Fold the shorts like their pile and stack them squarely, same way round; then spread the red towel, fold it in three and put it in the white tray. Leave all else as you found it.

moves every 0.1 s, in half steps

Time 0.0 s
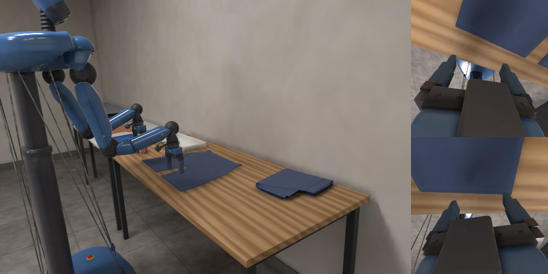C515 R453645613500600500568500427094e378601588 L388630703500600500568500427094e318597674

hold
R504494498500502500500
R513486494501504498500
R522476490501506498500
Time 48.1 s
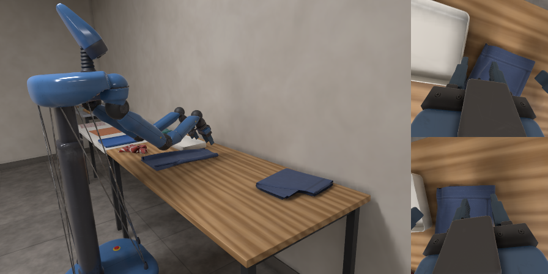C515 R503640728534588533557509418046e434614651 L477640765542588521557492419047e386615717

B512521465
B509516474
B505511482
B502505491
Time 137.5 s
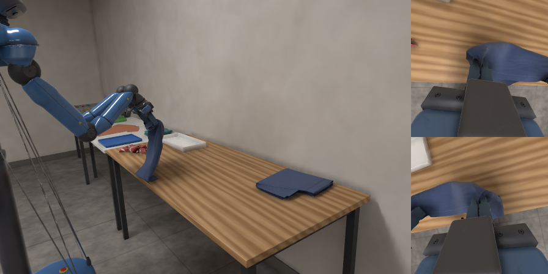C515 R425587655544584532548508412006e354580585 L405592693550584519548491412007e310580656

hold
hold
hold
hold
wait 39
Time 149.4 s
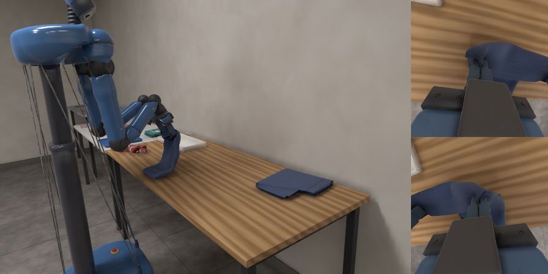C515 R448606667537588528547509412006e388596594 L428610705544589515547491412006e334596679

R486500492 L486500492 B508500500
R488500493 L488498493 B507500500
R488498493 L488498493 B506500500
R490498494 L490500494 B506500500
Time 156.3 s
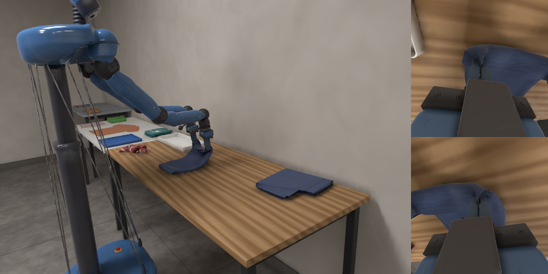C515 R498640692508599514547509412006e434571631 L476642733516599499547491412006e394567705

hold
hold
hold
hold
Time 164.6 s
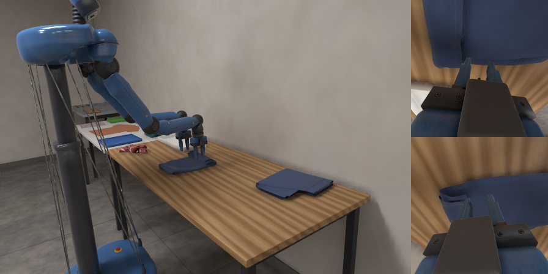C515 R485648674502600501414502449035e424582621 L458648720502600501414502449035e381580696

R498560499499502502500 L505560496
R498552499499502502500 L503552495
R498540499499502502514 L503542495500502500513
R497522501 L502524497
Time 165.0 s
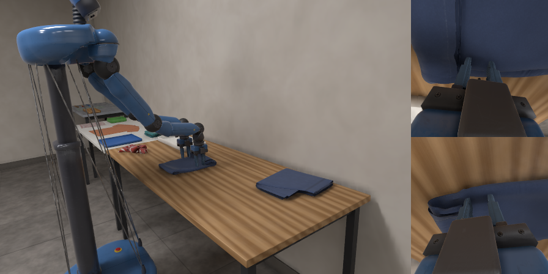C515 R484662674500600500413500450035e427579624 L459662718500600500413500450035e387575697

R499508502500500500527 L501506498500500500526
R500502500 L498502499
R498502499500500500526 L500500500500500500524
L500500500
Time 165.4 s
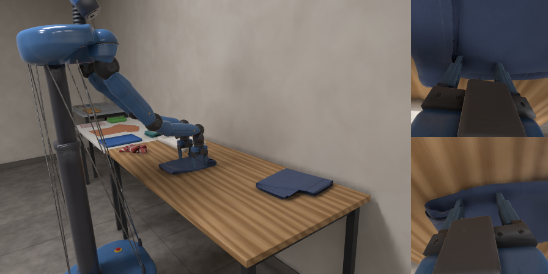C515 R484663674500600500413500450075e427579624 L459663718500600500413500450074e388574697

L500502500
hold
hold
hold
R500502500
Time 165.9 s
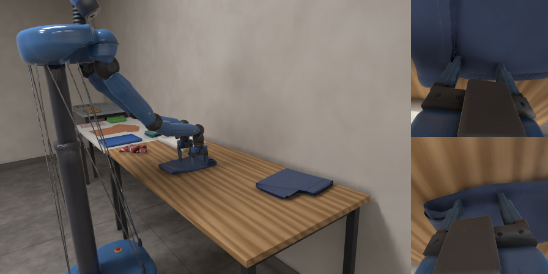C515 R484663674500600500413500450075e427579624 L459663718500600500413500450074e388574697

hold
R500502500 L500502500
R500504500 L500506500
R500506500 L500506500
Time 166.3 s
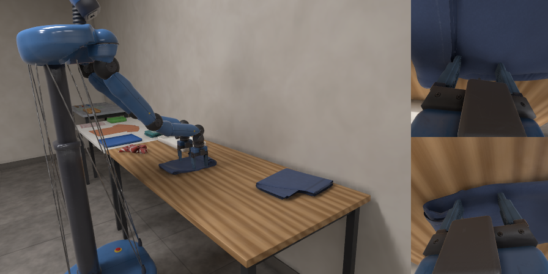C515 R484664674500600500413500450075e428579624 L459664718500600500413500450074e389574697

R501506498 L500504500
R499506497 L500506500
hold
hold
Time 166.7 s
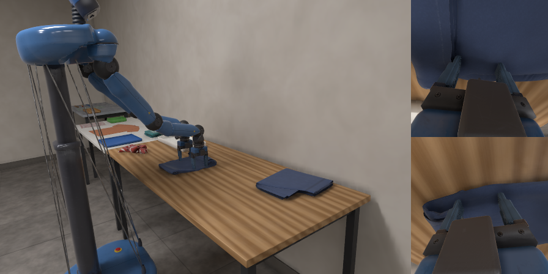C515 R484664674500600500413500450075e428578625 L459664718500600500413500450074e389573698

R500506500500500500490 L499504502500500500491
hold
hold
hold
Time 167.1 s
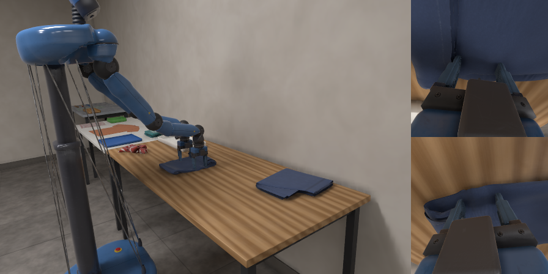C515 R484664674500600500413500451065e428578625 L459664718500600500413500451074e389573698

hold
hold
R501506498500500500492 L498504499500500500490
hold
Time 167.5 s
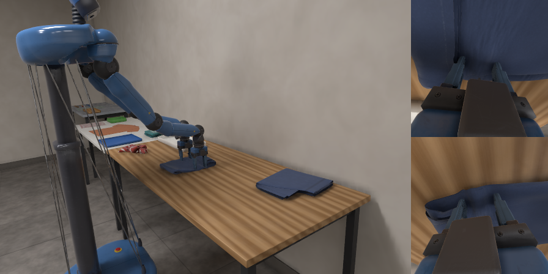C515 R484664674500600500413500451057e428578625 L459664718501600500413501451056e389574698

hold
hold
R500506500500498500490 L500506500499500502492
hold
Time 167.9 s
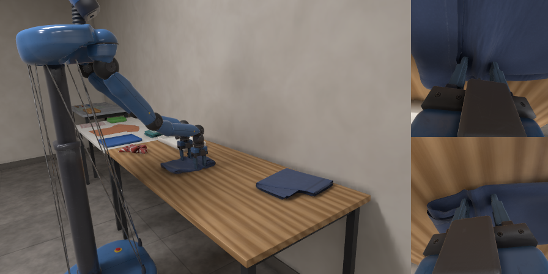C515 R484664674500600500413500450048e428578625 L459664718500600500413500451048e389573698

R500506500500500500500
hold
hold
R501506498500500500490 L498504499500500500490
hold
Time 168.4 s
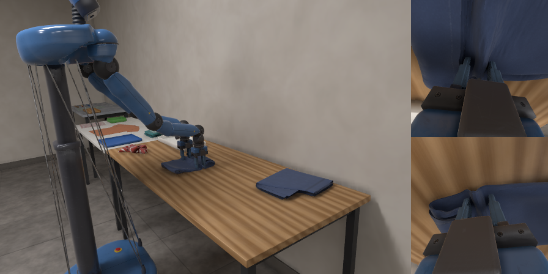C515 R484664674500600500413500450038e428578625 L459664718501600500413500450038e389573698

hold
R498506499
R498506499500500500492 L497504501499500502491
hold
hold
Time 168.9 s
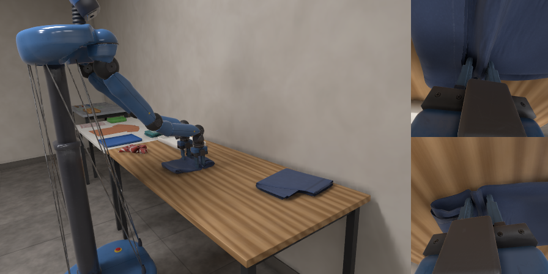C515 R484664674500600500413500450031e428578624 L459664718500600500413500451030e389573698

hold
R499506497500500500490 L498504499500500500492
hold
hold
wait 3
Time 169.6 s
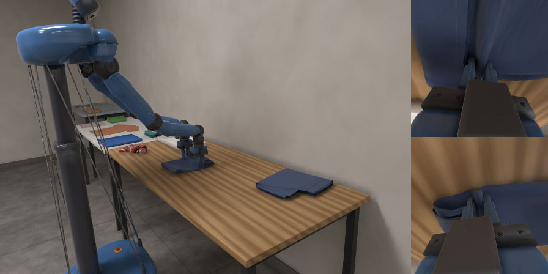C515 R484664674501600500413501450022e428579624 L459664718501600500413500451022e389573698

R500500500500500500500 L500500500500500500500
hold
L500502500
R500502500
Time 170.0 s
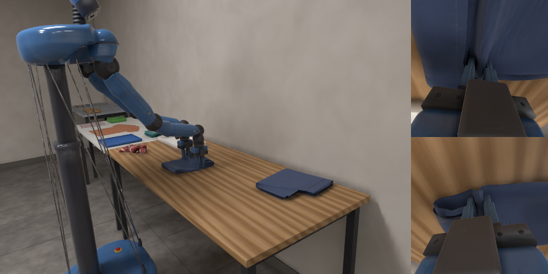C515 R484664674501600500413501450021e427579624 L459664718501600500413500451022e389574697

hold
R500502500500500500495 L500502500500500500494
R500504500 L500504500
R500506500 L500506500
hold
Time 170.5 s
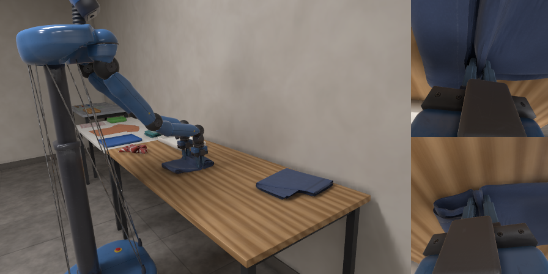C515 R484664675501600500413501450020e428579624 L460664718501600500413501451017e389573698

hold
R498506499499500502491 L498506499499500502492
R498506499499500502491 L498506499499500502492
R499508497499500502494 L498506499500500500495
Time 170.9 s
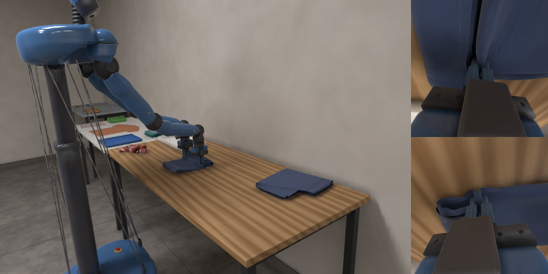C515 R485663675501600500413501450011e428578625 L460664718501600500413500451010e390573698

R499508497500500500494 L497506501500500500495
R498508499500500500494 L497506501499500502495
hold
R498510496499500502495
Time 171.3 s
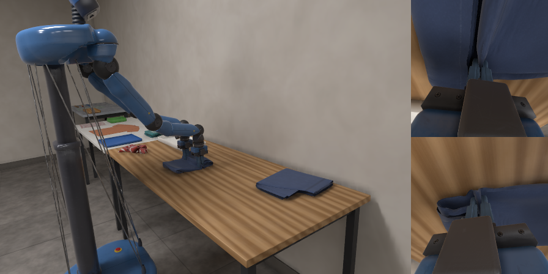C515 R485663675502600501413502450010e428579624 L460664718501600500413500451006e389573698

R498508496499500502495
R497510498499500502495
hold
hold
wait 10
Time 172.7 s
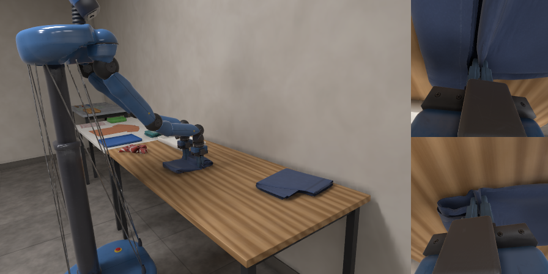C515 R485663675502600501413502450009e427579624 L460664718500600500413500451006e389573698

R498502496 L500498500
R499492497 L500488500
R499478497 L499476502
R500464500499500502500 L499462502
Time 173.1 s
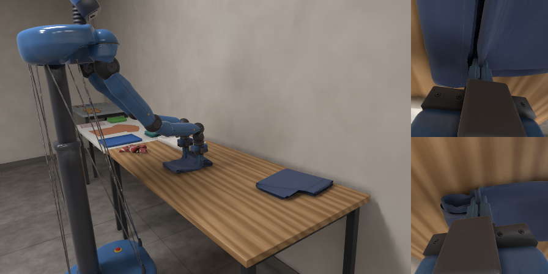C515 R485661675501600500413501450008e426580623 L460661719500600500413500451006e387575697

R500456500 L498454499
R500450500 L498450499
R498448499 L498448499
R500448500 L499450502501498498500
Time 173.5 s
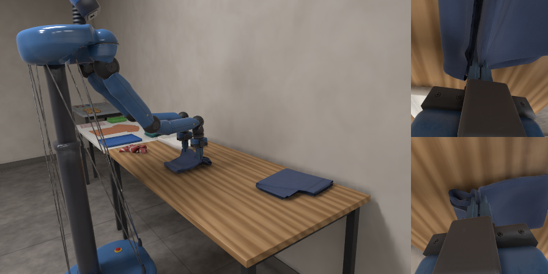C515 R484649675500600500413500450008e425581622 L459649718501600500413500450006e384578696

R502450501501500498500 L502450501
R502450501502500497500 L500450500501500498500
R500450500502500497500 L500450500504500498500
R498450499502500497500 L500450500504500498500
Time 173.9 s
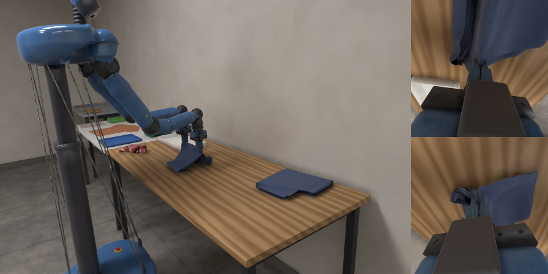C515 R485637675503600502413503450008e424582621 L460638719503600502413503450006e381580695

R498450499502500497500 L498448499502500497500
R500450500 L498450499502500497500
R500454500501500498500 L500454500
R500458500500500496500 L500460500501500498500
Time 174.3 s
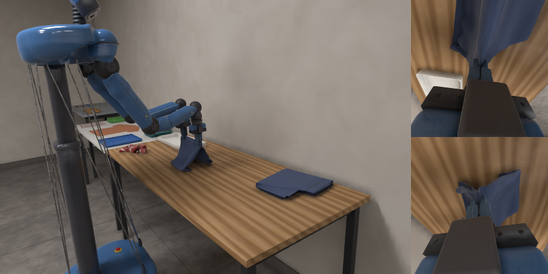C515 R485627675505600503413506450008e423583621 L460627719505600503414506450006e381580695

R500468500 L500468500
R500478500501500498500 L498478499501500498500
L500488500
R498496499
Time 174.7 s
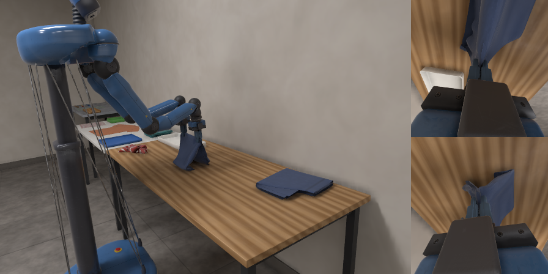C515 R485623675506600503413507450008e423583621 L460623718506600503414507450006e381580695

hold
hold
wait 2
R503500499
hold
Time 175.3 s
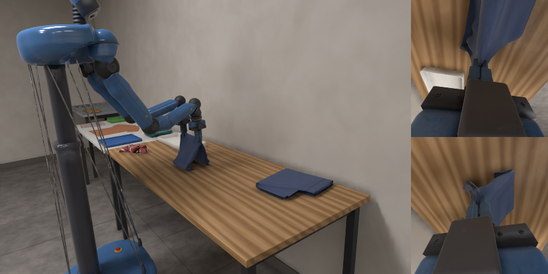C515 R485623675506600503413507450008e423582621 L460623719506600503414507450006e381580695

R500498500
hold
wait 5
R500492500e500494500 L498492499e500494500
R500478500e500478500 L498476499e500480500
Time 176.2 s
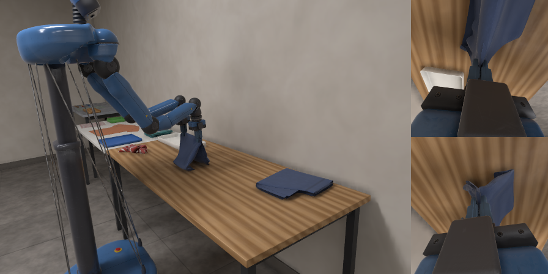C515 R485622675506600503413507450008e423582621 L460622718506600503414507450006e381580695

R500462500e500464500 L500462500e500464500
R498452499e500458500 L498452499e500458500
R498448499e502458501 L497448501e500458500
R498454499e502460501 L498454499e502460501
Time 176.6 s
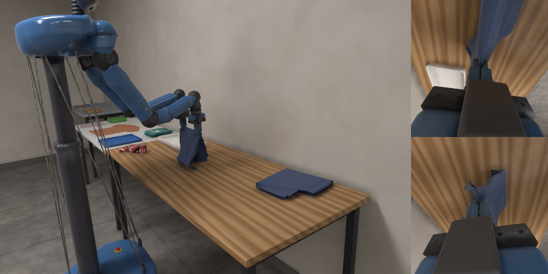C515 R485611675506600503413507450008e424573621 L459611719506600503414507450006e381571695

R500466500e498462499 L500466500e500462500
R500482500e498472499 L500482500e498470499
hold
hold
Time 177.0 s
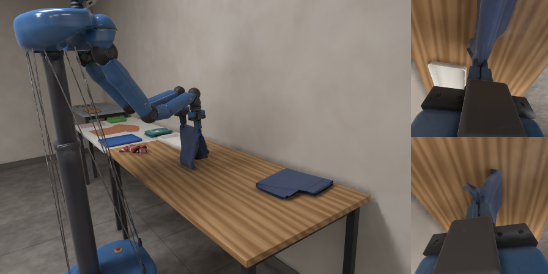C515 R485608675506600503413507450008e423567621 L460608719506600503414507450006e381565695

hold
hold
hold
hold
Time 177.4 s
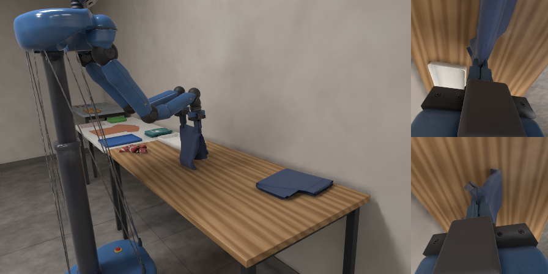C515 R485608675506600503413507450008e423567621 L460608719506600503414507450006e381565695

hold
R500492500501500498500 L500492500501500498500
R500486500502500497500 L500486500502500497500
R500480500503500495500 L502480501504500493500
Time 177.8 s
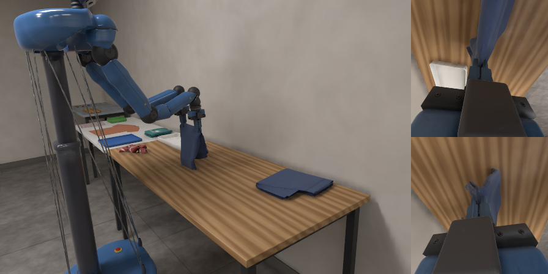C515 R485606675507600504414508450008e423568621 L460606719508600504414509450006e380566695

R500476500504500493500 L501474503505500491500
R502470501506500490500 L502466501505502491500
R502466501506500490500 L502464501506502490500
R502468501506500490500 L502468501507500488500
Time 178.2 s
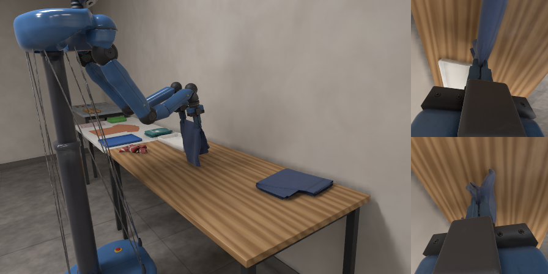C515 R485601675513599508414516451008e422569620 L460600719514599508414516451006e379567694

R502472501506500490500 L502472501507500488500
R503476499506500490500 L502476501506500490500
R503480499506498490500 L501482498505498491500
R500484496504498493500 L498486492504498493500
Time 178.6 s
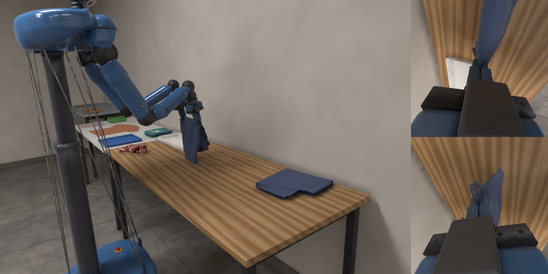C515 R486595675521597513416525451008e420570618 L461595719522597513416526452006e376568693

R497486489503498495500 L495488488505498496500
R495488481503496495500 L492488482504496498500
R492488477503496495500 L490488473502496497500
R491490472503498495500 L487490467503496495500
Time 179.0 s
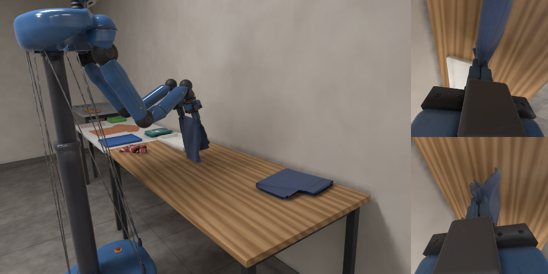C515 R485593671525596515418529450008e417572615 L459593714525596515418529450006e374570690

R491490467503496495500 L484490463503496495500
R488492461502496497500 L482490460503498495500
R487492458502498497500 L481492457502498497500
R486494455503498495500 L481494452502496497500
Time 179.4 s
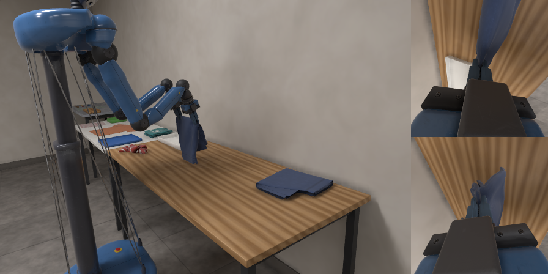C515 R482591662527595518421533449008e413575609 L455591705527594518421533449006e370573686

R487494454503496495500 L481496452502496497500
R487496458 L482496455502498497500
R489496464501498498500 L483496461502498497500
R493498473502498497500 L488498472
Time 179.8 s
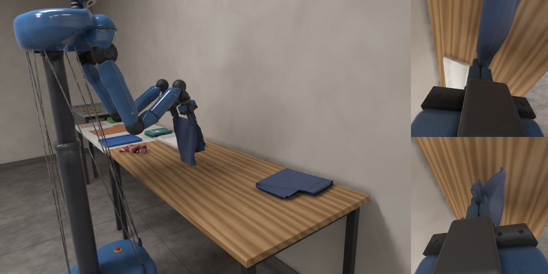C515 R480591654529594520422535448008e408578603 L452590696529594520422535448006e365575682

R495498481 L492500482501500498500
R496498491 L496498491
hold
hold
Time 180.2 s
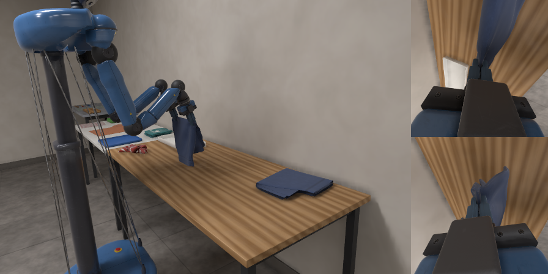C515 R479591652529593520423536448008e406579602 L451591694530593520423536448006e364575681

hold
hold
hold
hold
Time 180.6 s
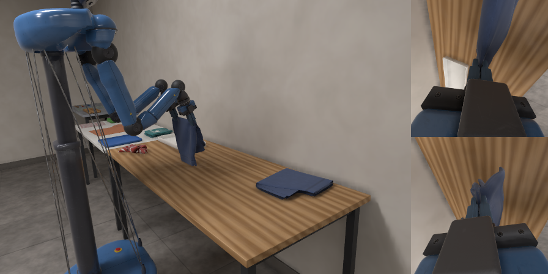C515 R479591652529593520423536448008e406578602 L451591694530593520423536448006e364575681

hold
hold
hold
hold
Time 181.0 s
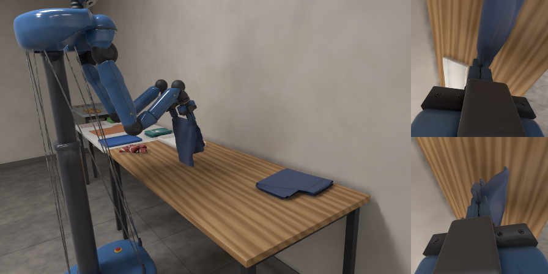C515 R479591652529593520423536448008e406578602 L451591694530593520423536448006e364575681

hold
hold
hold
hold
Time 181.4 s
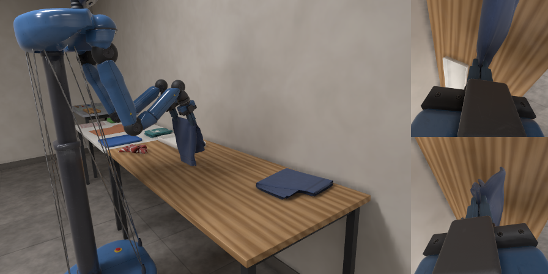C515 R479591652529593520423536448008e406578602 L451591694530593520423536448006e364575681

hold
hold
hold
hold
